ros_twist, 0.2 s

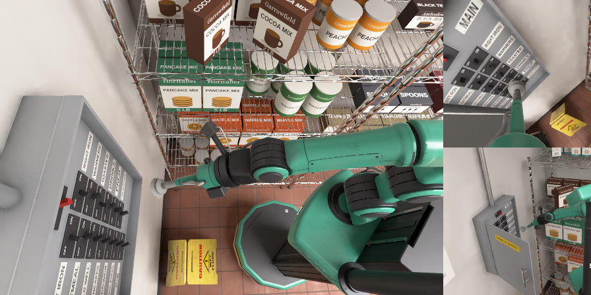R 458 388 1414, 58 58 -57, 22 -79 -58, 40. Camera 267 427 1976, 25 -35 -90, -73 -68 6

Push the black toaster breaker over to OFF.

twist: {linear: {x: -0.062, y: -0.066, z: 0.018}, angular: {x: 0.00, y: 0.00, z: 0.00}}
gripper: {position: 0.040}
